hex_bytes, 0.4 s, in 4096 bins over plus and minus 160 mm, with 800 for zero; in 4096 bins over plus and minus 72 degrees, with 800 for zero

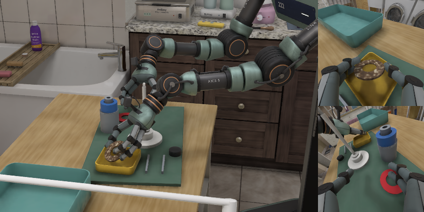R -73 678 1494, -20 54 -82, -88 27 39, 80, tips 0 -49 146, 12 48 147, -12 48 147. L -124 691 1210, -65 61 -44, -48 12 87, 58, tips 0 37 146, 12 -32 146, -12 -44 147. Base. Camera 757, 0 42 91, 100 0 0

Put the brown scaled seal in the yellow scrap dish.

6A08018A58008008005E580080080080080080080080080070782D8B7800800800AA2800800800800800800800800800800800800
